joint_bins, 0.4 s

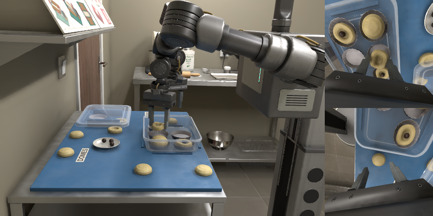R joints 113 20 -111 127 -67 10 -99, 412 -140 89, 0 0 -100, 91 41 0, 60. L joints 107 5 -109 102 -70 13 73, 476 38 70, 0 0 -100, 92 -40 0, 47. Torso joints 741. Base. Camera 531 1061 430, -6 -96 -28, -100 5 4

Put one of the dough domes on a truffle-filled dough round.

128 128 128 128 128 128 128 139 120 127 124 125 130 121 126 139 128 128 128 128
